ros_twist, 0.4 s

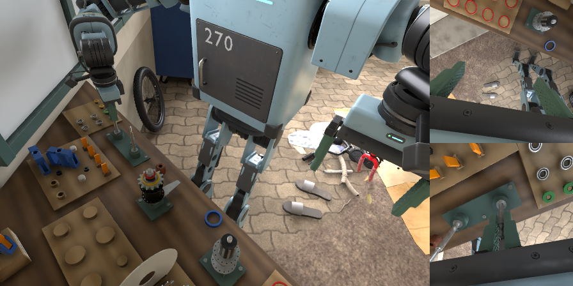R 307 -276 917, 0 0 -100, -34 -94 0, 9. L 307 380 1149, 0 0 -100, 0 -100 0, 110. Base. Camera 626 336 1427, -60 -40 -69, -62 78 8

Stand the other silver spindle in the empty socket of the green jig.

right_twist: {linear: {x: 0.000, y: 0.001, z: -0.004}, angular: {x: 0.00, y: 0.00, z: 0.00}}
right_gripper: {position: 0.022}
left_twist: {linear: {x: 0.000, y: 0.000, z: 0.000}, angular: {x: 0.00, y: 0.00, z: 0.00}}
left_gripper: {position: 0.110}
cmd_vel: {linear: {x: 0.000, y: 0.000}, angular: {z: 0.000}}
